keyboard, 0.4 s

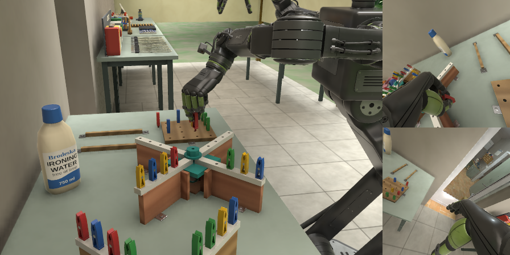R 176 81 1443, 0 100 0, -100 0 1, 96, tips 15 -12 123, 21 106 124, 4 106 125, -13 107 122, -28 104 102. L 10 332 904, -2 100 1, 81 1 59, 0, tips 15 -37 124, 16 -57 125, 7 -44 63, -10 -41 57, -21 -41 52. Base. Camera 464, 0 38 93, 100 0 0

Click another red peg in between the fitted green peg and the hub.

L> d27 r20 s116 q14 ring 0 -2 -1
